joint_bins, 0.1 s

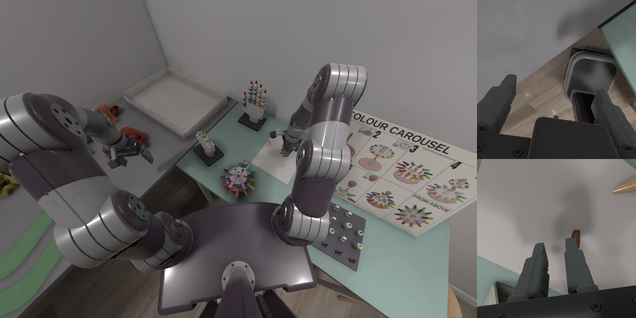R joints 19 41 2 115 1 22 72, 410 -307 56, -1 1 -100, 100 -3 -1, 23. L joints 27 6 31 98 0 45 -27, 379 351 183, 1 0 -100, 0 -100 0, 94. Torso joints 781. Base. Camera 9 -9 744, 50 -7 -86, -14 -99 0

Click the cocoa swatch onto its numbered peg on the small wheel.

131 133 128 122 128 130 138 63 128 128 128 128 128 128 128 255 128 128 128 128
